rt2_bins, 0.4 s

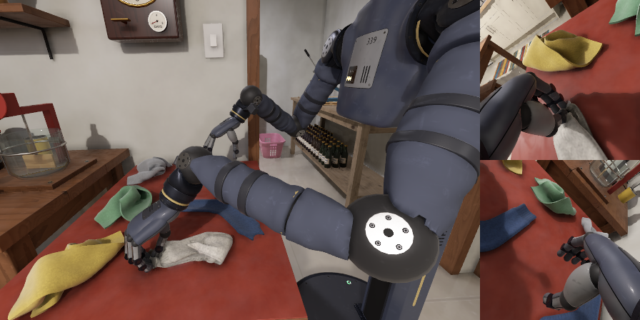R 466 -170 909, 0 -1 -100, 98 18 0, 66, tips 15 6 124, 21 87 125, 4 87 125, -12 88 121, -27 88 110. L 602 178 814, 1 0 -100, -94 -35 -1, 0, tips 16 -45 121, 21 -59 125, 4 -59 124, -12 -55 121, -28 -57 109. Base. Camera 417 548 1161, -1 -94 -35, -100 2 -3

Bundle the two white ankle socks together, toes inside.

0 128 128 128 128 128 128 79 128 128 128 128 128 128 128 128 128 128 128 128 128 128 128 124 127 142 128 128 128 254 128 128 128 128 128 128 128 128 128 128 128 128 128 128 128 128 128 128
